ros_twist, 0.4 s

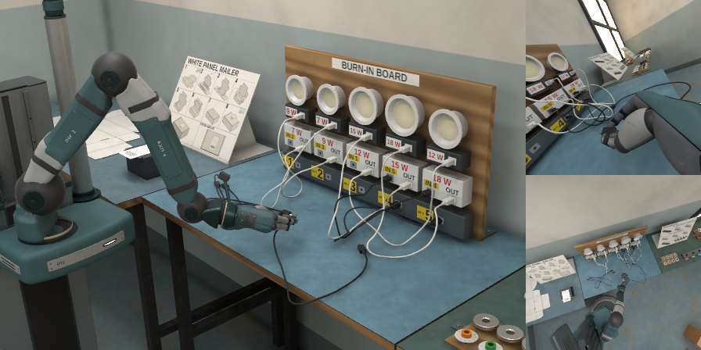R 448 430 60, 11 93 -36, 99 -12 1, 3, tips 15 33 124, 16 59 126, 6 45 63. Base. Camera 1511 -671 802, -67 64 -38, 71 71 -5

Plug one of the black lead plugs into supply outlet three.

twist: {linear: {x: 0.000, y: 0.000, z: 0.000}, angular: {x: 0.00, y: 0.00, z: 0.00}}
gripper: {position: 0.000}
thumb: {thumb_x: 0.000, thumb_y: 0.000, thumb_z: 0.000}
index: {index_x: 0.000, index_y: 0.000, index_z: 0.000}
middle: {middle_x: 0.000, middle_y: 0.000, middle_z: 0.000}
cmd_vel: {linear: {x: -0.076, y: 0.000}, angular: {z: 0.000}}
